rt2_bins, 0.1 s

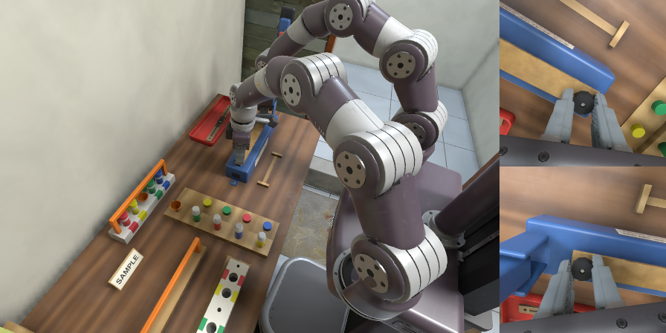R 493 -291 96, 0 -8 -100, -45 89 -7, 26. L 472 -83 95, 0 -1 -100, -44 90 -1, 25. Base. Camera 208 466 730, 26 -61 -75, -88 -46 8

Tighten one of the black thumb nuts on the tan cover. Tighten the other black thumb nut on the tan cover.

0 128 128 128 129 125 86 255 128 128 128 128 128 86 255 128 128 128
